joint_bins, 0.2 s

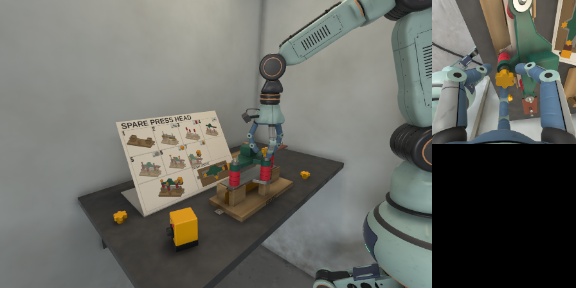R joints -13 0 114 -4 56 76, 362 78 178, -1 -1 -100, 48 -88 1, 47, tips 0 -31 146, 27 16 146, -27 16 146. Torso joints 188. Base. Camera 210 729 391, 44 -85 -29, -89 -46 1

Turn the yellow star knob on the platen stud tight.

129 128 129 130 128 49 84 128 128 128 128 128 128 128 128 128 128 128 128 128
